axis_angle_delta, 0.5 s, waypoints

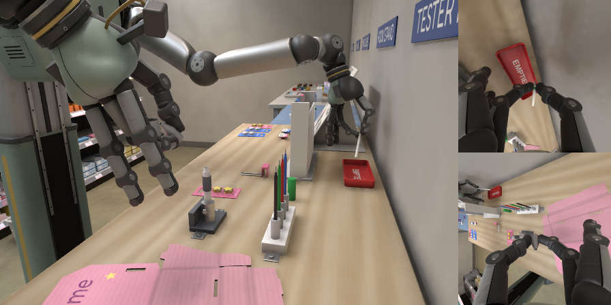R 617 -362 1052, 30 58 -76, 21 -82 -54, 6, tips 0 -12 144, 23 85 143, 0 12 146, -23 87 141. L 803 236 937, 40 -13 -91, 88 -22 42, 0, tips 0 10 144, 23 -78 145, 0 -8 146, -23 -78 145. Camera 838 -689 1134, -39 88 -27, 92 40 -3

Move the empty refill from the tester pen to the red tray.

right position: 0.0 0.0 0.0; gripper: 0.0; thumb: 0.0 2.0 -1.0; index: 0.0 0.0 0.0; middle: 0.0 -2.8 -1.6; ring: 0.0 0.0 0.0
left position: 0.0 -0.2 -5.8; rotation: 0.42 -0.83 0.37 0.2; gripper: 0.0; thumb: 0.0 -1.0 -0.4; index: 0.0 0.0 0.0; middle: 0.0 1.5 -0.7; ring: 0.0 0.0 0.0
